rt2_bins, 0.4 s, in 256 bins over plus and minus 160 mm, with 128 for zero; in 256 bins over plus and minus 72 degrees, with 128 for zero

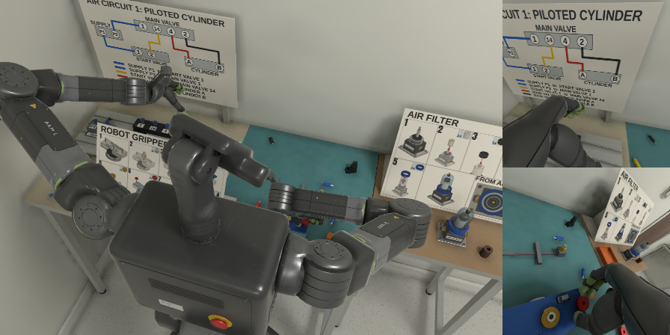R 344 -150 86, 0 0 -100, 71 -71 0, 29, tips 15 24 125, 24 69 125, 6 69 125, -10 41 65, -22 39 58. L 532 303 270, 29 -51 -81, -86 -50 0, 96, tips 15 12 123, 21 -106 124, 4 -106 125, -13 -107 122, -28 -104 102. Base. Camera -355 -198 1159, 61 19 -77, 30 -95 0

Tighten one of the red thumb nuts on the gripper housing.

0 128 128 134 128 128 193 175 128 128 128 128 128 128 128 128 128 128 128 128 128 128 129 128 128 128 128 128 128 0 128 128 128 128 128 128 128 128 128 128 128 128 128 128 128 128 128 128
